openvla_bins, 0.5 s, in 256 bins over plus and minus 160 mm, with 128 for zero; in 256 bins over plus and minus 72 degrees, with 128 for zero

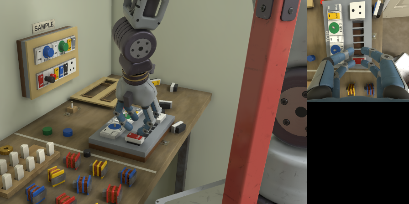R -39 54 886, 1 73 68, 92 26 -29, 15, tips 18 -16 145, 18 15 145, -18 15 145, -18 -15 145. Base. Camera 1265, 5 -91 -40

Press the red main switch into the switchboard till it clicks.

128 128 128 128 128 128 17 128 129 129 128 128 129 128 128 129 128 128 129 128 128 128
